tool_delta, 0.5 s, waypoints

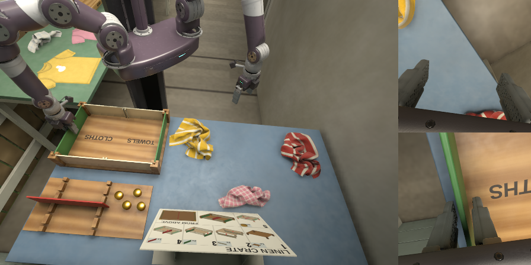R -573 782 507, 0 100 0, 100 0 -7, 24. L 247 621 634, 0 100 0, 75 0 66, 94. Base. Camera 1644, 5 83 55, 100 -6 0

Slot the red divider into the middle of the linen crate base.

R492503439500500506500 L500500500500500500500 B500500500
